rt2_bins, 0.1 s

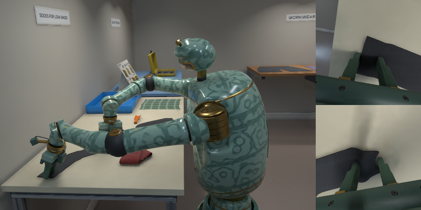R 579 -153 13, 4 3 -100, -87 -48 -5, 38. L 763 139 16, 38 -6 -92, -7 -100 3, 36. Base. Camera 203 1065 566, 10 -96 -27, -99 -9 -4

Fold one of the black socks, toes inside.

0 130 129 129 128 129 128 191 128 125 128 127 128 128 195 128 128 128
